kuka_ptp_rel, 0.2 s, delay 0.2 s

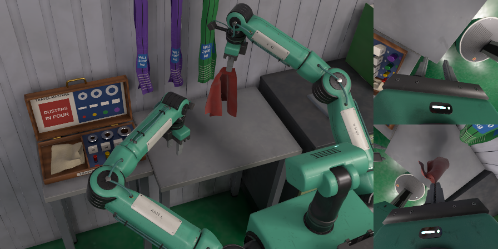R joints 123 6 -98 43 -63 108 -11, 693 -57 352, 4 4 -100, 77 -63 1, 2. L joints 113 41 -100 99 108 -93 -14, 584 202 139, -1 0 -100, -94 -34 1, 39. Torso joints 461. Base. Camera -374 606 1282, 65 -30 -70, -40 -92 3

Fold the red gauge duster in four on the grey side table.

R: GRIP(0.0)
